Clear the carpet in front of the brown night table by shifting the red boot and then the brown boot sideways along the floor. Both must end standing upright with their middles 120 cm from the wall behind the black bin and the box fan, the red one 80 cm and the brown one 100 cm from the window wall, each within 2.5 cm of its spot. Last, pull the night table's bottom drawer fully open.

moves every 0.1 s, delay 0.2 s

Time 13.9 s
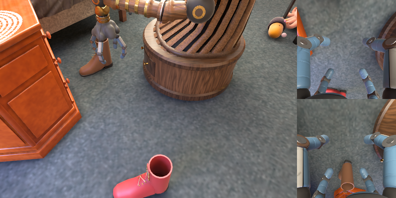C549 R472636575500600500512500401124t500428679i572500679m500572679r428500679e576571571 L451647463501600501530499595118t500568679i568500679m500431678r431500679e551576435

L479500550500497501500
L479500549500497501500
L479500549500498502500e480487547
L479500548500498502500
L481500548500498501500
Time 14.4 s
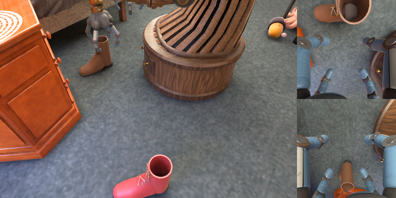C549 R472636575500600500512500401124t500428679i572500679m500572679r428500679e576571571 L440648491501600500525499597118t500568679i568500679m500431678r431500679e540573465

L482500544499498501500
L485500534500498501500
L490500523
L496500511
L499499503
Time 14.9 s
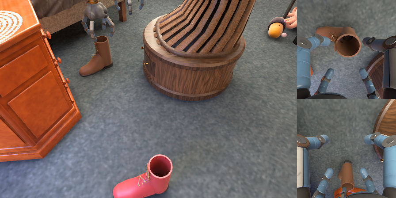C549 R472636575500600500512500401124t500428679i572500679m500572679r428500679e576571571 L430649515501600500521500598118t500568679i568500679m500431678r431500679e528564486

L500499499500500501500
hold
L501501499t500497500i497500500m500503500r503500500
L502508499t500495500i495500500m500505500r505500500
L503517499t500495500
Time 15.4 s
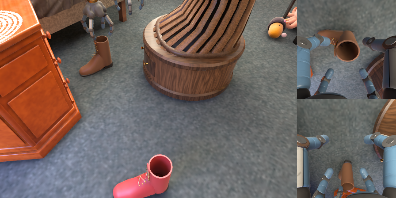C549 R472636575500600500512500401124t500428679i572500679m500572679r428500679e576571571 L428649518500600500521500598118t500568679i568500679m500431678r431500679e527563487

L503526498t500496500i495500500m500505500r505500500
L503533498t500496499i495500500m500505500r506500499
L502535500501501501500t500488497i483500497m500517497r518500496
L501534500t500496500i496500500m500503500r504500500
L501527500t500497501i497500501m500503501r503500501
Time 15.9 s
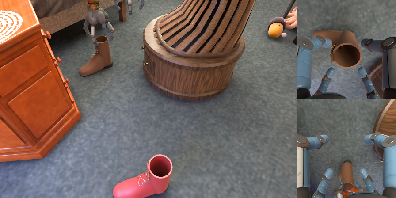C549 R472636575500600500512500401124t500428679i572500679m500572679r428500679e576571571 L430660517500600499521500598105t500562679i562500679m500437679r438500679e525562486

L500518500t500494500i491500499m500509499r508500499
L500508500t500499501i500500501m500501501r500500501
L501502500
Lt500503501i505500501
L500499499500500500500t500497500i497500500m500503500r503500500
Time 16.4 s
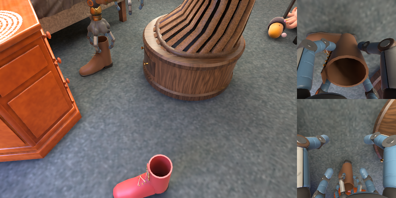C549 R472636575500600500512500401124t500428679i572500679m500572679r428500679e576571571 L430673517500600500522500598083t500552678i551500678m500450678r450500678e520561486

L500499500t500490500i493500500m500510500r506500500
Lt500494500i489500500m500506500
Lt500499500i495500500m500505500r506500500
Lt500497499i498500499m500502499r502500499
Lt500487496i485500495m500516495r515500495
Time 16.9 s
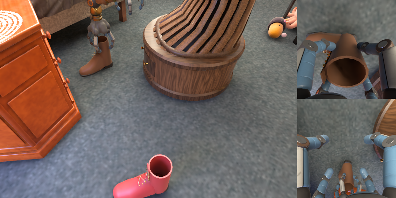C549 R472636575500600500512500401124t500428679i572500679m500572679r428500679e576571571 L430673518499600500522500598080t500550680i550500679m500450679r450500679e520561486

Lt500477492i471500489m500529489r528500489
Lt500471488i461500483m500538483r537500484
Li462501483
hold
Lt500473489
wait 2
L506498491500500500500
L513497481500501500500
L520498471500502500500e530518480
L525498464e534520472
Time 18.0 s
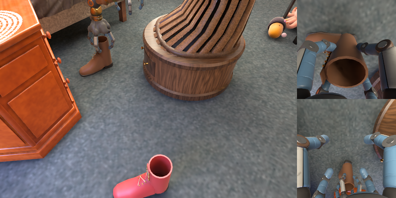C549 R472636575500600500512500401124t500428679i572500679m500572679r428500679e576571571 L431673516499600500523500597076t500548679i549500679m501452679r453500678e522562485

L529498458500502500500e536521460
L531499456
L531499456499502500500
L530497457499503500500
L529497457500503500500
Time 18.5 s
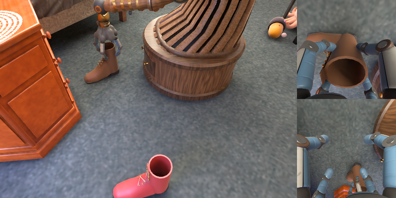C549 R472636575500600500512500401124t500428679i572500679m500572679r428500679e576571571 L445673496499600501526500596076t500548679i548499679m501452679r453500678e540573465

L530499457500502500500
L531500456500502500500e521498439
L532500455500503500500e522494443
L533499455500503499500e523490445
L533499455500503500500e523487447
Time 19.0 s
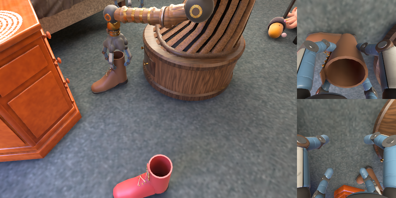C549 R472636575500600500512500401124t500428679i572500679m500572679r428500679e576571571 L461672472499600500531500595076t500548679i548499679m501452679r453500678e553576430

L532500455500502500500i462502483r535499485e524485451
L532500455500502500500e524483455
L532499455500503500500e525481458
L532499455500503500500e526480461
L531499455500502500500e526479464
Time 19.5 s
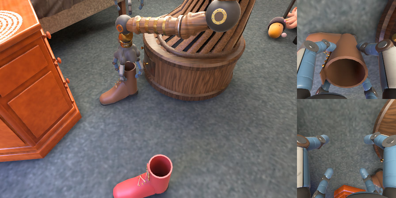C549 R472636575500600500512500401124t500428679i572500679m500572679r428500679e576571571 L477673450499600500536500593076t500548679i548499679m501452679r453500678e566568402

L532499455500502500500e526477467
L532498455500503501500e526475469
L532498455500503501500e526474472
L531498455500503500500e524474474
L532498455500503500500e523474476
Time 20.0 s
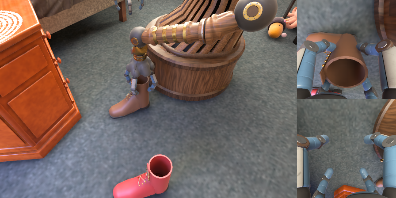C549 R472636575500600500512500401124t500428679i572500679m500572679r428500679e576571571 L496673422500600501541500591076t500548679i549499679m501452679r453500678e580556382

L532498455499502501500e523473478
L532498455499502501500e522473480
L531498455500503501500e520473482
L532498456500503501500e518473482
L532498456499502501500e521477489
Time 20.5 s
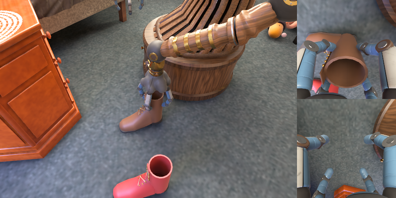C549 R472636575500600500512500401124t500428679i572500679m500572679r428500679e576571571 L513673397500600500546500589076t500548679i549499679m501452679r453500678e593541369

L532497455499502501500e530487505
L531497455499503501500e536496519
L531498456499503501500e535501525
L530498458499502501500e530505527
L528498460499502501500i462503483m499538483e525509529
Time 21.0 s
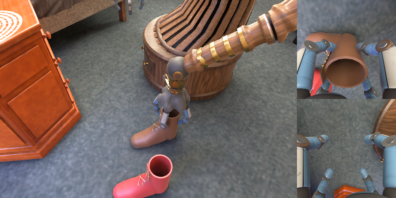C549 R472636575500600500512500401124t500428679i572500679m500572679r428500679e576571571 L530673372500600500551500586076t500548679i549499679m501452679r453500678e607532368

L522498469e518510526
L516498479499501501500e510505514
L508497489e504500504
Le501500501
L500498500
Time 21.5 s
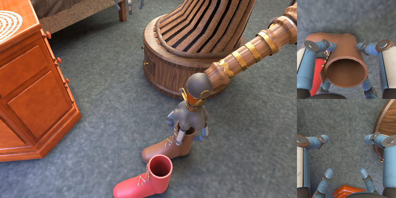C549 R473636575500600500512500401124t500428679i572500679m500572679r428500679e576571571 L543673354499600501553500585076t500548679i548499679m501452679r453500678e618535379

hold
hold
hold
L500500500500500500500t500484494i476502491m499524491r522499492
L500501500t500497499i496500499m500504499r504500499
Lt500501500i501500500m500499500r499500500
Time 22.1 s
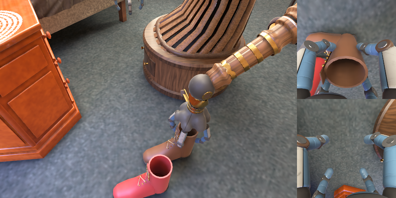C549 R473636575500600500512500401124t500428679i572500679m500572679r428500679e576571571 L544673352500600500554500584076t500548679i549499679m501452679r453500678e618534379

Lt500501500i501500500m500498500r499500500
Lt500501500i501500500m500498500r499500500
R500500500 Lt500502500i502500500m500498500r498500500
Lt500506500i507500500m500494500r493499500
Lt500507500i506500500r492499500
Lt500504500r495500500
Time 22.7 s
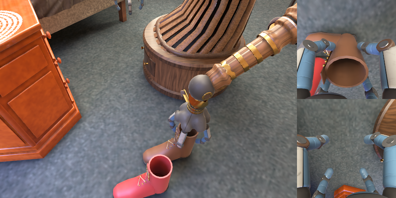C549 R473636575500600500512500401124t500428679i572500679m500572679r428500679e576571571 L544673352500600500554500584083t500551679i551499679m501449679r450501679e618535379

Lm499498500r498500500
Lt500501500i502501500m499497500r498500500
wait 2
L500498501t500502500i502500500m500498500r498500500
L500489501t500505500i505500500m500495500r495500500e507501508
L500477500t500505500m500495500r495500500e514503517
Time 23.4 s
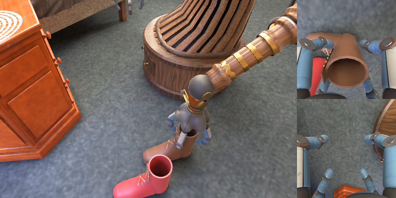C549 R473636575500600500512500401124t500428679i572500679m500572679r428500679e576571571 L544673352500600500554500584097t500558679i559500679m500442679r441500679e618535379

L500463500e520505527
L500453501e521506532
L498449502e517505531
L493451505e511505523
L479465515e500507511
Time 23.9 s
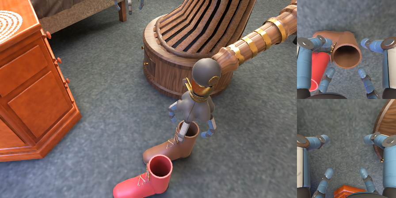C549 R473636575500600500512500401124t500428679i572500679m500572679r428500679e576571571 L544655353499600500554500584107t500563679i563500679m500437679r437500679e626536390

L466481526500500500500t500497500i497500500m500503500r503500500
L459495532497500503500t500491500i491500500m500509500r508500500
L458503533494499506500t500488500i488500500m500512500r512500500
L458505533494499508500t500487500i487500500m500512500r512500500
L458505534494499509500t500487500i487500500m500513500r512500500e489518517
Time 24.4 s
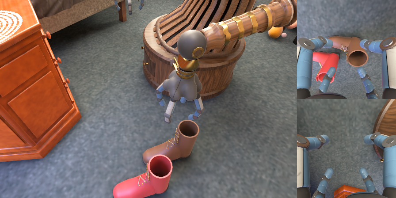C549 R472636575500600500512500401124t500428679i572500679m500572679r428500679e576571571 L528643364496600497554505584097t500558679i558500679m500442679r441500679e626541398

L458505534493499509500t500487500i487500500m500512500r512500500e488517517
L457505534493499508500t500494500i494500500m500511500r512500500e485518519
L458506533493499508500t500495500i494500500m500506500r505500500e483518519
L458506533493499509500t500499500i498500500m500501500e483518519
L459506533493499509500t500495498i492500498m500505498r505500498
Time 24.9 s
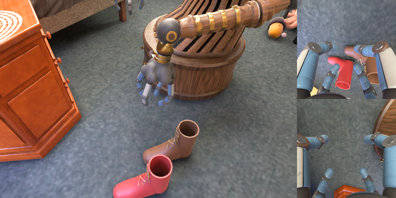C549 R473636575500600500512500401124t500428679i572500679m500572679r428500679e576571571 L504646382481597484550523584061t500540679i542500679m500459679r459500679e619552409

L459506533493500508500t500499500i498500500m500502500r503500500
L459506533494500508500t500497499i495500498m500505499r504500499
L458505534494499509500t500495498i493500497m500508497r507500497e476516515
L458506534493499509500t500501500i501500500m500499500r499500500e475515514
L458506534493499509500e472515516
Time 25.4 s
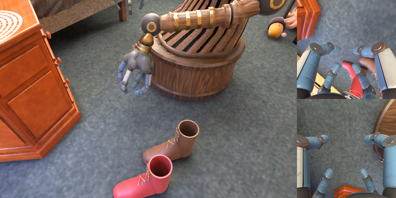C549 R472636575500600500512500401124t500428679i572500679m500572679r428500679e576571571 L481650400466590472543541580053t500536678i536500678m500464678r463500678e607562420

L459506533493499508500r496500502e471514516
L459506533494499508500t500501501e469513515
L459506533494499509500
L459506533493499509500
L459506533493500508500
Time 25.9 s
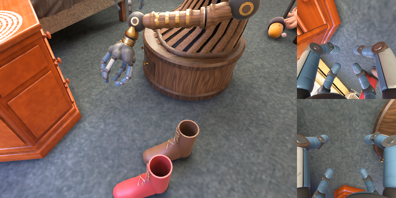C549 R472636575500600500512500401124t500428679i572500679m500572679r428500679e576571571 L457653418454579460533557575056t500538679i537500678m500463678r462500678e591571428

L459506533494500508500
L459507533494499508500
L458507532494499508500
L458506532494499508500
L458508530494500508500
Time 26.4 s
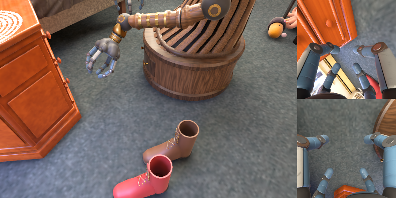C549 R472636575500600500512500401124t500428679i572500679m500572679r428500679e576571571 L433657436443565450522571567056t500538679i537500678m500462678r462500679e569576438

L458513518494500508500
L460516504495499507500
L470515495
L482512490
L493507492
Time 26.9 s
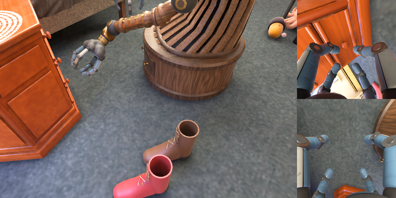C549 R472636575500600500512500401124t500428679i572500679m500572679r428500679e576571571 L410663446435549442510581558056t500538679i537500678m500462678r462500679e540575451

L499502497
hold
hold
hold
hold
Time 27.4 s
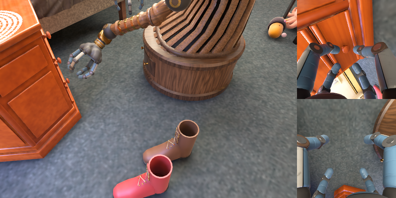C549 R472636575500600500512500401124t500428679i572500679m500572679r428500679e576571571 L407665444436550442510580559056t500538679i537500678m500462678r462500679e534574452

L501500499
hold
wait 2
L495503495t500495500i496500500m500504500r504500500
L490507490
L486509487t500495500i496500500m500504500r504500500
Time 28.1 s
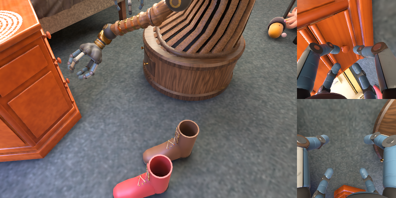C549 R472636575500600500512500401124t500428679i572500679m500572679r428500679e576571571 L407666443436550443510580559056t500538679i537500678m500462678r462500679e534574452

L487510487500501500500t500497500i496500500m500504500r504500500
L488509490500501501500t500495498i494500498m500506498r506500498
L491507491t500499500i499500500m500501500r501500500
L493505493t500497499i497500499m500503499r504500499
L494503495t500493497i491500496m500509496r509500496
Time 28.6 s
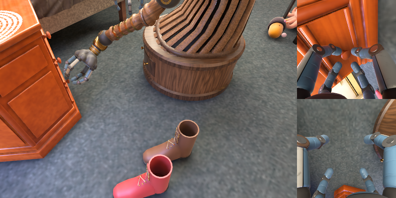C549 R472636575500600500512500401124t500428679i572500679m500572679r428500679e576571571 L400671437435549443510581558041t500530678i530500678m500470678r469500678e524571453

L497502497t500499500i499500500m500501500r501500500
L499500499t500503502i503500502m500497502r497500502
Lm500495503
Lt500499501i501500502m500499502r499500502
Lt500495500i494500501m500506501r507500501
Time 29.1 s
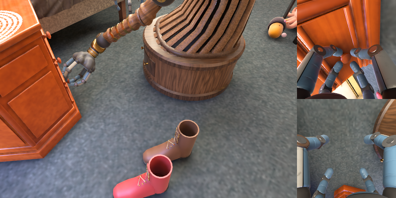C549 R472636575500600500512500401124t500428679i572500679m500572679r428500679e576571571 L398673435435550443510581558038t500529679i529500678m500471678r471500678e519569454

Lt500494500i496500501m500504501r505500500
Lt500495500i495500500m500505500r506500499
Lt500499499i497500499m500502499
Lt500494496i489500495m500510495r511500495
Lt500489494i482500491m500517491r517500491
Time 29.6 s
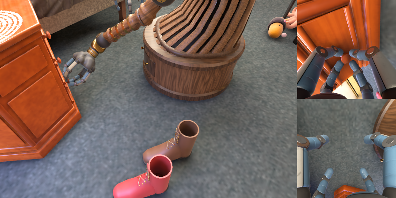C549 R472636575500600500512500401124t500428679i572500679m500572679r428500679e576571571 L398673435435550443510580559029t500524679i525500679m500476679r475500679e519569454

Lt500492497i488500494m500511495r511500495
Lt500490496i486500493m500512494r513500494
Lt500489494i483501491m500515492r516500492
Lt500488494i482501490m500517491r517500491
Lt500489494i483501490m500516491r516500491
Li483501491m500515492r515500492
hold
hold
L500498500
L500498501t500490495i484502491m499514492r514500492
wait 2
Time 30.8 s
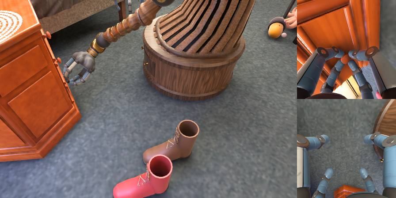C549 R472636575500600500512500401124t500428679i572500679m500572679r428500679e576571571 L398673435435550443510580559023t500522678i522500678m500479677r480500677e519569454

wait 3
Lt500488494i482502490m500517491r517500491e497499494
Lt500487493i480502488m500519489r519500489
Lt500485492i478502487m500521488r522500487e497499493
Li478503487
L499497500e497499493
Le496499492
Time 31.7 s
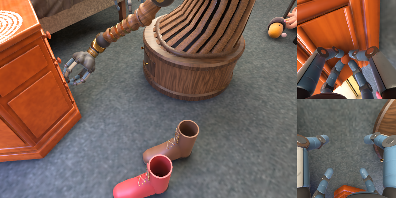C549 R472636575500600500512500401124t500428679i572500679m500572679r428500679e576571571 L398673435435550443510580559023t500522678i522500678m500479677r480500677e518569451

hold
Le496499494
hold
Le495498493
hold
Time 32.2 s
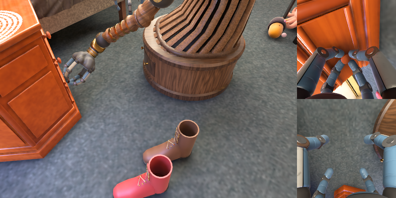C549 R472636575500600500512500401124t500428679i572500679m500572679r428500679e576571571 L398673435435550443510580559023t500522678i522500678m500480677r480500677e517569448

Le494498493
hold
Le494498492
hold
Le493497493
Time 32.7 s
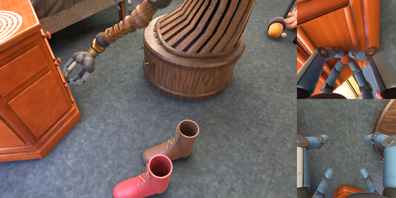C549 R472636575500600500512500401124t500428679i572500679m500572679r428500679e576571571 L398673435435550443510580559023t500522678i522500678m500480677r480501677e515568445

Le491496492
Lt500486492i479504487m499520488
Le492497494
Le490496492
Le491496494
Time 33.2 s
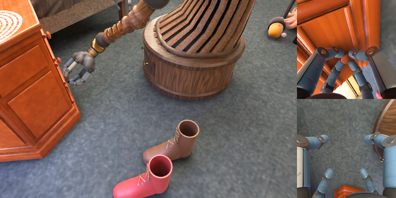C549 R472636575500600500512500401124t500428679i572500679m500572679r428500679e576571571 L398673435435550443510580559023t500522678i522500678m500480677r480501677e511566441

Lt500484492i478504487m499521488e491496495
Lt500484491m499522487r523499486e490495495
L502498502i477504487
L508498505t500485492m499521487e502501495
L515498510
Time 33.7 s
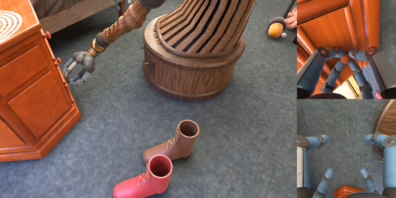C549 R472636575500600500512500401124t500428679i572500679m500572679r428500679e576571571 L398673435435550443510580559023t500522678i522501678m500480677r480501677e507564437

L521498513
L526498516
L527498517
L528498518i478504487m499520488r522499487
L528498518
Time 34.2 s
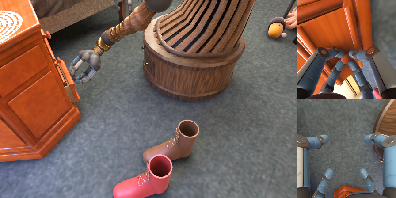C549 R472636575500600500512500401124t500428679i572500679m500572679r428500679e576571571 L406673440435551443511580559023t500522678i521501678m500480677r480501677e514567434

L529498518e521507502
L529498518e520506503
L527498517e520506505
L523498516e518506506
L519498513e514505505
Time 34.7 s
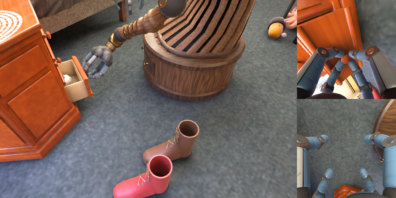C549 R472636575500600500512500401124t500428679i572500679m500572679r428500679e576571571 L422673449435551443511580559023t500522678i521501678m500480677r480501677e527572434

L514498510t500486492i479505487
L510498507
L508498506
L507498506
Lt500484492i478505487m499521487r523499486
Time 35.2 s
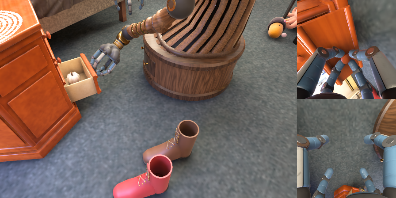C549 R472636575500600500512500401124t500428679i572500679m500572679r428500679e576571571 L431673454435550443510580559023t500522678i522501678m500480677r480501677e534574436

hold
hold
L504498504
L505498505
L505498505t500485492i478505487m499520488r521499488
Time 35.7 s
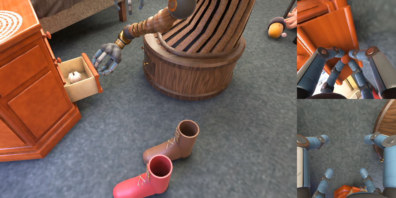C549 R472636575500600500512500401124t500428679i572500679m500572679r428500679e576571571 L432673455435550443510580559023t500522678i522501678m500480677r480501677e535574436

Lt500486492r517498490
Lt500488493i478506486m498520488r513496493
Lt500489494i478506487m498519489r511496494
Lt500492496i483504491m499515492r508497496
L504499505t500497499i494501497m500505498r503499499
Lt500501500i501500500m500499500r499500500
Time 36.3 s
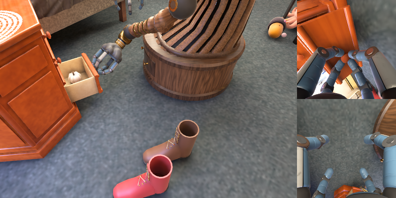C549 R472636575500600500512500401124t500428679i572500679m500572679r428500679e576571571 L433672455435550442510580559021t500520677i523501680m500479678r484503675e536574436

L504500503t500503501
Lt500504501i502500500m501499499r499501499
Lt500504500i502500499m501499499r497500499
Lt500506500i507500499m500495499r493500501
L501500500t500506500i506499499m500494500r491499502
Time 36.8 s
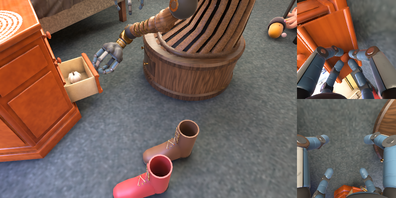C549 R473636575500600500512500401124t500428679i572500679m500572679r428500679e576571571 L434672456435550443510580559027t500522678i526501680m500476678r483503675e537574437

Lt500505501i504499500m500494501r491498503
Li501499500m500497501r493498503
L501499501t500505501i502500500m500496501r492498502
L505495504t500507501i506500500m500493501r491499502
L510491508
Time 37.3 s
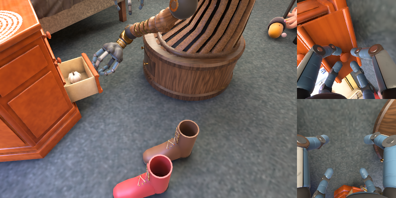C549 R472636575500600500512500401124t500428679i572500679m500572679r428500679e576571571 L434672456435550443510580559040t500530678i531500679m500470678r472501678e537574437

L514486512
L517481514r498500500
L518472511t500501500
L517465505
L514466500
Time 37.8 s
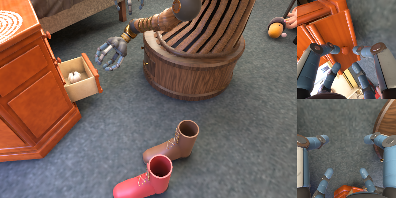C549 R472636575500600500512500401124t500428679i572500679m500572679r428500679e576571571 L441665462435550443510580559053t500536679i537500679m500463679r464500679e540575433

L510471498
L507477497
L504483498
L502491499
hold
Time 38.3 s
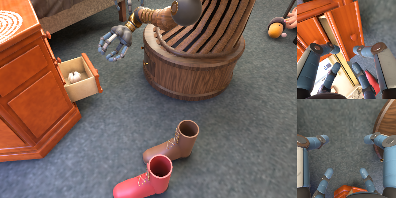C549 R472636575500600500512500401124t500428679i572500679m500572679r428500679e576571571 L448650462435550444511580559054t500537679i537500679m500463679r463500679e537572418

hold
hold
hold
hold
hold
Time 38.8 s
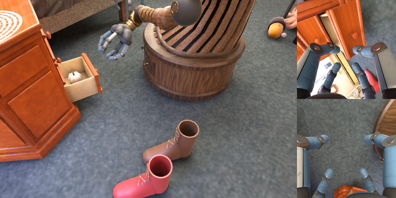C549 R472636575500600500512500401124t500428679i572500679m500572679r428500679e576571571 L448649462435550443510580559054t500537679i537500679m500463679r463500679e536572418

hold
hold
hold
hold
hold
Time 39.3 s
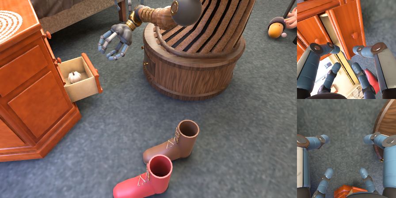C549 R472636575500600500512500401124t500428679i572500679m500572679r428500679e576571571 L448649462435550443510580559054t500537679i537500679m500463679r463500679e536572418

done
